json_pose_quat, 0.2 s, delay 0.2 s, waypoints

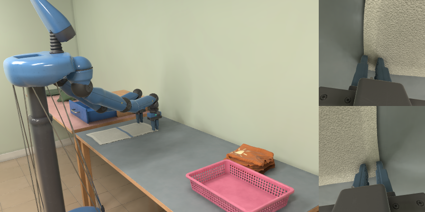R 662 35 16, 0 0 -100, 100 0 0, 19. L 661 266 16, 0 0 -100, -100 -1 0, 18. Base. Camera -452 -1856 759, 51 82 -25, 84 -54 -6
{"right": {"position": [0.662, 0.035, 0.016], "rotation": [0.002, 0.707, 0.707, -0.001], "gripper": 0.019}, "left": {"position": [0.661, 0.266, 0.016], "rotation": [0.000, -0.709, 0.705, -0.003], "gripper": 0.018}, "base": [0.000, 0.000, 0.000]}

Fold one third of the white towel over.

{"right": {"position": [0.661, 0.035, 0.010], "rotation": [-0.003, 0.707, 0.707, -0.002], "gripper": 0.016}, "left": {"position": [0.661, 0.266, 0.011], "rotation": [0.003, -0.712, 0.702, -0.004], "gripper": 0.015}, "base": [0.000, -0.001, 0.000]}
